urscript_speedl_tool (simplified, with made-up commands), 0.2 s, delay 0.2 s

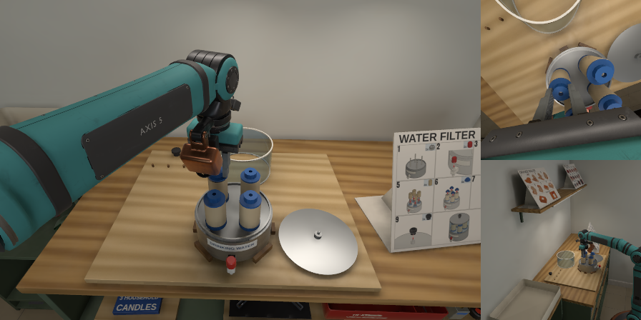R -52 383 460, 0 100 0, 97 0 -24, 28. Camera 573, 0 61 79, 100 -1 0

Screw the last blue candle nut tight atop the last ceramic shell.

speedl(in_tool([-0.001, -0.002, 0.001, 0.00, 0.00, -0.08]), a=5)
rq_move(154)
